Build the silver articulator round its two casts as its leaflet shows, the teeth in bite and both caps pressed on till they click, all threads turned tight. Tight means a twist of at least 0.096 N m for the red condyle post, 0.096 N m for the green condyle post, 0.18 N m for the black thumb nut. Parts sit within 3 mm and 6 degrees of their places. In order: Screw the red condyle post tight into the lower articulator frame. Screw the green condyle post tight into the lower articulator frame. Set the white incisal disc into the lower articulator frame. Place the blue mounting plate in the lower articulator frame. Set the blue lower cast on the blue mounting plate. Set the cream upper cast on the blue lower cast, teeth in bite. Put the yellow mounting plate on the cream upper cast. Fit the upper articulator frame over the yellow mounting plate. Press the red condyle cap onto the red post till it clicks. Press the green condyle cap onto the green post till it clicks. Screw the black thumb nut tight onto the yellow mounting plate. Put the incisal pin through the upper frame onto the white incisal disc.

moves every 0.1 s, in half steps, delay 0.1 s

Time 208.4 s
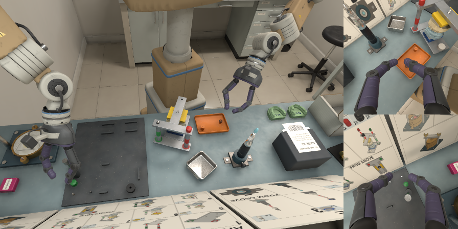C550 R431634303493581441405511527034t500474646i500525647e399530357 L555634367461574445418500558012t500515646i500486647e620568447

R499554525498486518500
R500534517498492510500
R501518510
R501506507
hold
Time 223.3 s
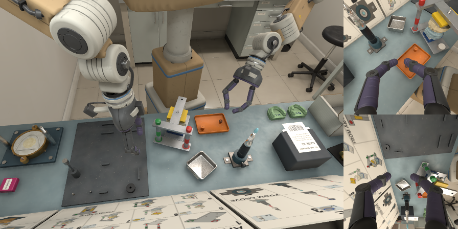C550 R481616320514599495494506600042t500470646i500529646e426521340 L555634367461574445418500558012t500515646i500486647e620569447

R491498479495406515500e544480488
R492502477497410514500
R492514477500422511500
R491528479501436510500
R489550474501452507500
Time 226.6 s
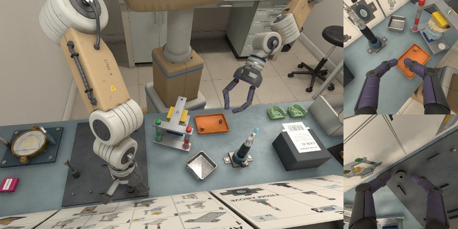C550 R474653303500600500410500543042t500470646i500529646e456546343 L555634367461574445418500558012t500515646i500486647e620569447

hold
Rt500505500i500495500
Rt500505500i500495500
Rt500505500i500495500
Rt500505500i500495500
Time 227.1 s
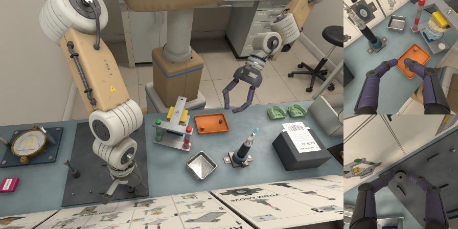C550 R473653303500600500410500543031t500476646i500524646e456546343 L555634367461574445418500558012t500515646i500486647e620569447

Rt500505500i500495500
Rt500502500i500495500
Rt500504499i500493498
Rt500509496i500485494
Rt500514494i500479491
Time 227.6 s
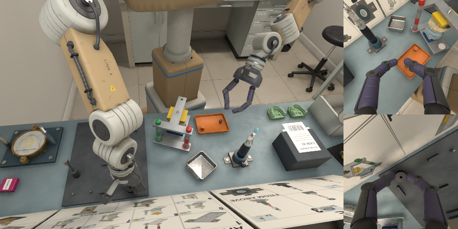C550 R473653303500600500410500543023t500480646i500520647e456546343 L555634367461574445418500558012t500515646i500486647e620569447

Ri500481492
Rt500514495i500480492
R498490504
R498484504
R498476504
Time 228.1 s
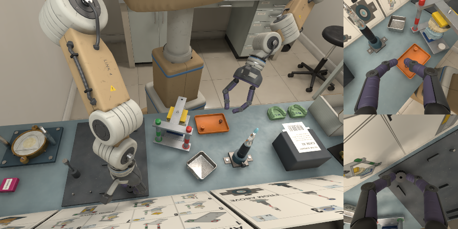C550 R473653303500600500410500543020t500482646i500519646e456546342 L555634367461574445418500558012t500515646i500486647e620569447

R500472506
R498474504
R498482504
R500488503
hold
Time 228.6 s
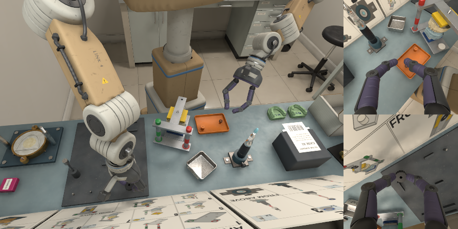C550 R473648303500600500410501543020t500482646i500519646e452541340 L555634367461574445418500558012t500515646i500486647e620569447

hold
hold
R501484507 L493500504500506500500
R504468513 L486502505501514499500
R508442517 L469506508503526500500
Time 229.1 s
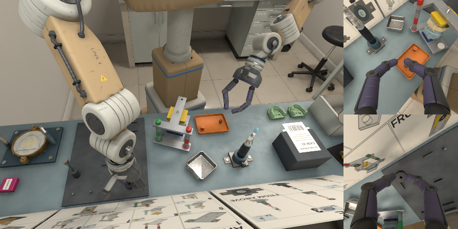C550 R474646304500600500410500543020t500482646i500519646e451540340 L555634367460574446420500560012t500515646i500486647e620569447

R512418524 L453510509503540500500
R518404530500496500500 L436514511501554504500
R522406537501488501500 L429516512500560506500
R530422552501468501500 L425520514495562510500
R538448566503446500500 L427524514494560514500
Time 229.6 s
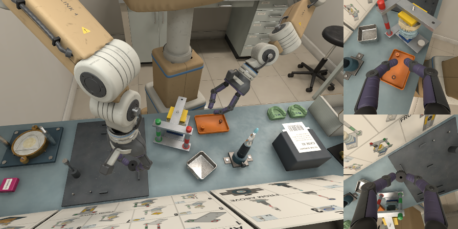C550 R478626310500600499407501537020t500482646i500519646e442525337 L539638370440573468452498588012t500515646i500486647e614567436

R547472579503424500500 L439526514494548514500
R554488586501412501500 L453524511494534511500
R558496594501404501500 L470520509496520507500
R557498592501404501500 L486514505
R557496592501404501500e568488502 L489512503
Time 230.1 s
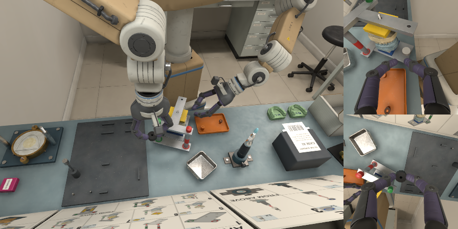C550 R491621331500600500406500466020t500482646i500519646e446519336 L526645372425565487483500599012t500515646i500486647e599567424

R557496592501404501500 L487512501
R557498589501406499500 L480516499
R554500586501408499500 L477522499
R545504573500426500500 L482524501
R534508559501446501500 L490520501
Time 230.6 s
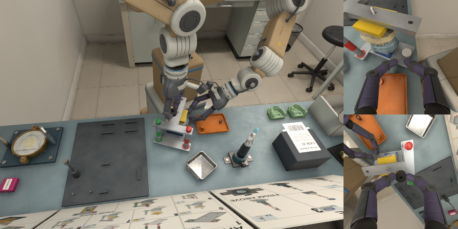C550 R505621353500600500463500407020t500482646i500519646e464517338 L522650372425565487483500599012t500515646i500486647e591568422

R523512539503468500500 L496518501
R511510520501486499500 L499514501
R503504506 L500508503
L500510503499500499500
hold
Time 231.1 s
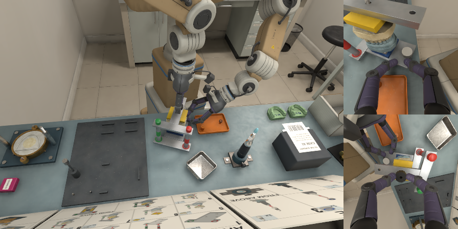C550 R509624360500600500483500402020t500482646i500519646e473520340 L521653372425565487483499599012t500515646i500486647e585568420

hold
hold
Lt500499500
hold
R497498500
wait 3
R497498500500484500500 Lt500498501
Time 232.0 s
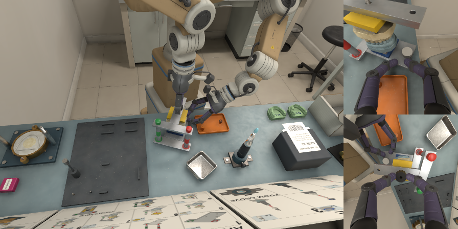C550 R509624360500600500482500402020t500482646i500519646e472520340 L521653371424564488483499599012t500515646i500486646e584568420

R497500500500466500500 Li500499501
R496504501499450499500
R494506500499444499500
R494508500500458500500
R497510500500480500500
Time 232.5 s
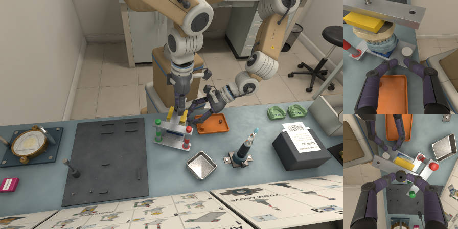C550 R508626359500600500518500402020t500482646i500519646e473519340 L521653372424564488483499599012t500514646i500486647e584568420

R499508501
R499506501
R499502501500500500500 Lt500499500
hold
hold
R499500501500546500500
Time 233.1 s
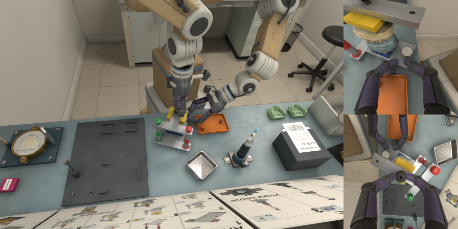C550 R508627359500600500523500403020t500482646i500519646e473520340 L521653372424564488483499599012t500515646i500486647e584568420

R499500501500592500500 Li500499500
R499500501500616500500
R499500501500616500500
R499500501500618500500e492520500
R499500501500616500500
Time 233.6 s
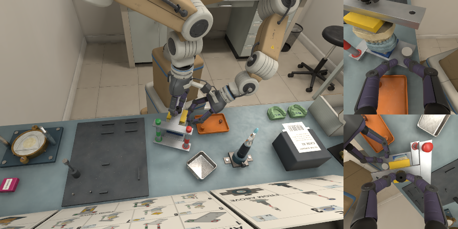C550 R509627359500600500445500417020t500482646i500519646e471524340 L521653372424564488483499599012t500514646i500486647e584568420

R499500501500620500500 Lt500499500
R499500501500620500500
R500500503499616501500
R500500503499616501500
R499500501500618500500
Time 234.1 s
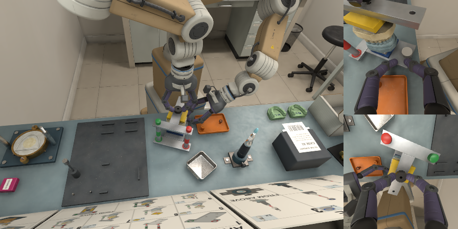C550 R509627359500600500400500506020t500482646i500519646e468530340 L521653372424564488483499599012t500515646i500486646e584568420

R499500501500618500500
R499500501500616500500e494516503
R499500501500618500500e501502501
R499500501500618500500
R499500501500618500500e500500500
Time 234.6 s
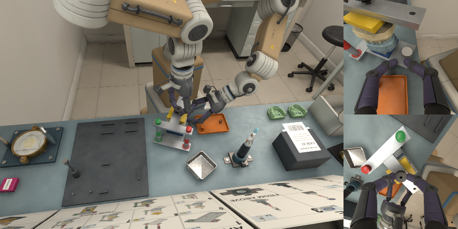C550 R508627359500600500454500589020t500482646i500519646e466533340 L521653372424564488483499599012t500515646i500486646e584568420

R499500501500618500500e503498500 Li500500501
R499500501500618500500
R499500501500616500500e500500500
R497500503500618500500
R499500501500618500500e500500500
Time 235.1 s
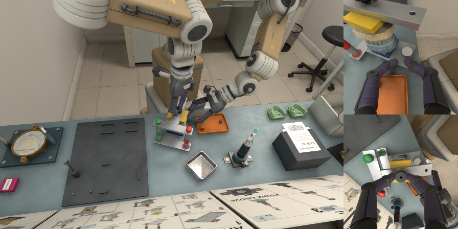C550 R508627359500600500553500585020t500482646i500519646e465534340 L521653371424564488483499599012t500515646i500486647e584568420

R499500501500618500500e500500500 Lt500498500
R499500501500618500500
R497500503500618500500e500500500 Li500499500
R497500503500618500500
R499500501500616500500e497504500
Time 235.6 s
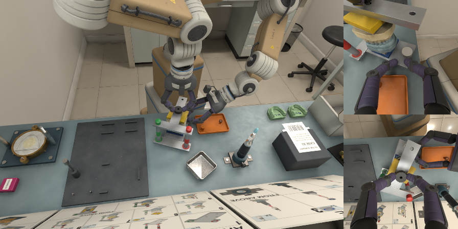C550 R508627359500600500600500496020t500482646i500519646e465534340 L521653371424564488483499599012t500515646i500486647e583568420

R497500500500616500500e499498499 Lt500498500
R499500501500610500500t500510496i500485494
R497500503500570500500t500504499i500495499
Rt500499500i500501500
Rt500497500i500503500
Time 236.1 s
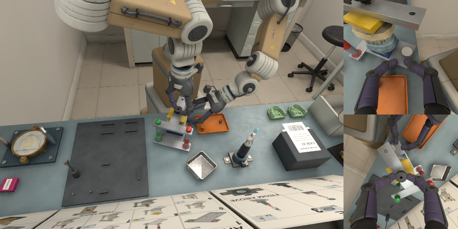C550 R509627359500600500565500424021t500482646i500520646e465535340 L521653372424564488483499599012t500515646i500486646e584568420

R497500500500500500500t500495500i500504500 Li500499501
Rt500493500i500505500
Rt500495500
Ri500502500
R499498501500492500500
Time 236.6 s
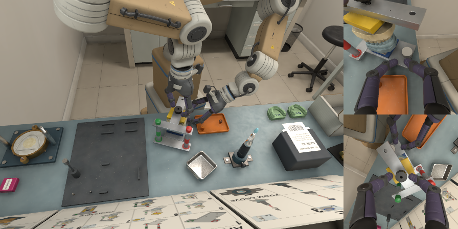C550 R508628359500600500564500423035t500474646i500526647e465536340 L521653371424564488483499599012t500515646i500486647e584568420

R499496501500454500500e506486497
R500494500500412500500
R501494501500390500500
R500496503500384500500e509478497 Lt500497501
R499498501500384500500
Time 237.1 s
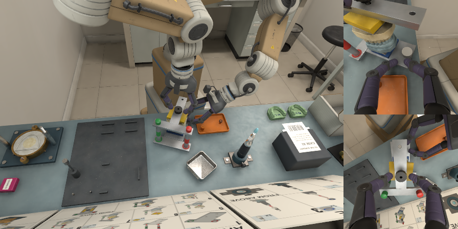C550 R508627359500600500597500475035t500474646i500526647e466533340 L521653371424564488483499599012t500515646i500486647e584568420

R499498501501384499500
R499498501501384499500e513474499 Lt500498500
R497498500500384500500
R497498500500384500500
R499498501500386500500
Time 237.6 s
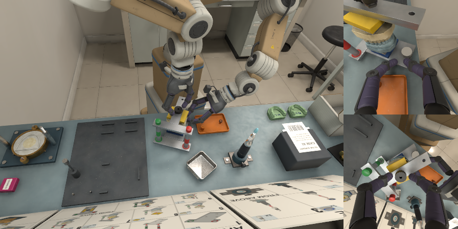C550 R508627359500600500570500571035t500474646i500526647e469526340 L521653372424564488484499599012t500514647i500486647e584568420

R499498501500384500500 Lt500499499
R499498501500386500500e517476503 Li500500499
R499498501500386500500e506486500
R499496501500384500500
R499498501500384500500e496502498
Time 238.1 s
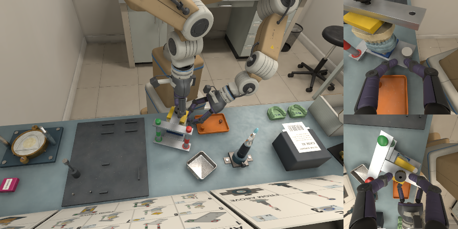C550 R508627359499600500474500597035t500474646i500526647e472522340 L521653372424564488484499599012t500514646i500486646e583568420

R499498501500384500500
R499498501500384500500e496502498 Li500500501
R499498501500384500500
R499498501500386500500e496502498
R499498501501384499500
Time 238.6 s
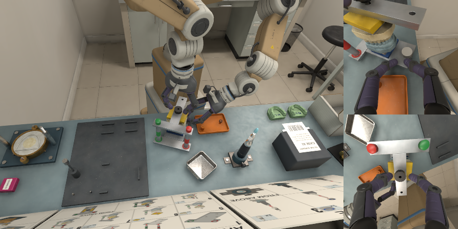C550 R508627359499600500404499526035t500474646i500526647e473522340 L521653371424564488483499599012t500515646i500486646e583568420

R499498501501386499500e496500498
R499498501499384499500e496502498
R499498501499384499500
R499498501500384500500e500498500 Lt500498501
R499498501500384500500
